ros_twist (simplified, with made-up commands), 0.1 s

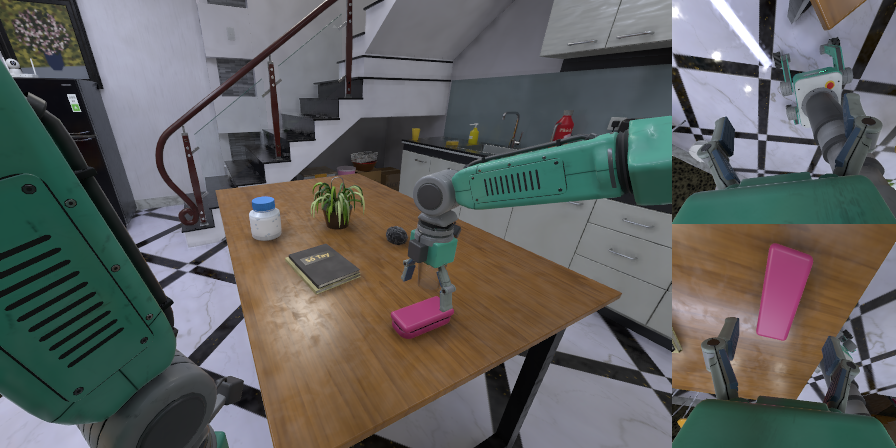R 603 -188 889, 0 0 -100, -88 -47 0, 95. L 269 141 833, 0 0 -100, 0 -100 0, 116. Base. Head 0 24. Camera 136 -1 1256, 91 0 -41, 0 -100 0

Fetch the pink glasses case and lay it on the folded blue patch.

right_twist: {linear: {x: 0.050, y: -0.030, z: -0.100}, angular: {x: 0.00, y: 0.00, z: -0.09}}
right_gripper: {position: 0.085}
left_twist: {linear: {x: 0.000, y: 0.000, z: 0.000}, angular: {x: 0.00, y: 0.00, z: 0.00}}
left_gripper: {position: 0.116}
cmd_vel: {linear: {x: 0.000, y: 0.000}, angular: {z: 0.00}}
head: {pan: 0.00, tilt: 0.00}
